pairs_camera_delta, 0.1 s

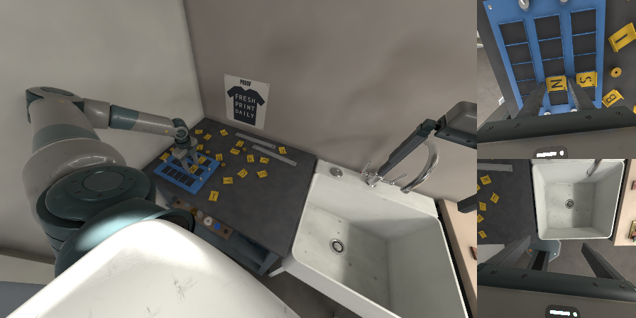R 392 58 340, 0 67 75, 78 47 -42, 128. L -251 44 866, 1 67 75, 48 -66 58, 58. Base. Head 39 48. Camera 708, 0 -66 -75

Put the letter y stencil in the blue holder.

R: position x=+0 y=+0 z=+0 | L: position x=+9 y=-18 z=-26 rotation rx=-0.1 ry=+2.0 rz=+2.2 | base forward=+0 left=+0 turn_left=+0.0
